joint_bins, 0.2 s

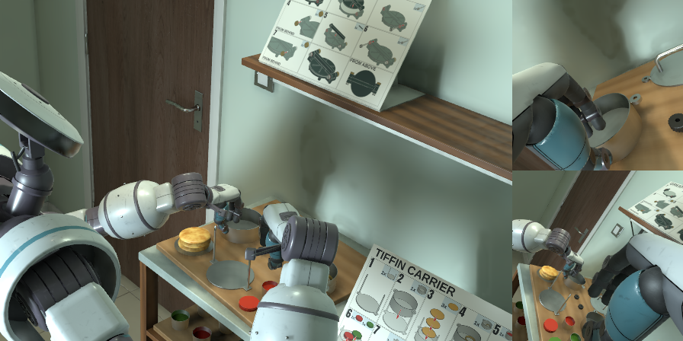R joints 41 60 23 131 108 -78 -13, 494 -291 1224, 22 36 -91, 47 77 42, 33, tips 22 31 153, 34 84 154, 9 85 154. L joints 59 31 -36 115 -1 -92 56, 777 197 939, 29 11 -95, -89 -33 -31, 26, tips 22 -34 153, 30 -81 155, 6 -81 155. Torso joints 456. Base. Camera -379 -1217 2075, 58 66 -47, 77 -63 7

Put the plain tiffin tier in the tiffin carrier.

128 128 128 128 128 128 128 71 128 128 128 128 128 128 128 128 128 124 128 127 123 125 135 130 41 128 124 128 128 132 128 128 132 128 128 128 128 128
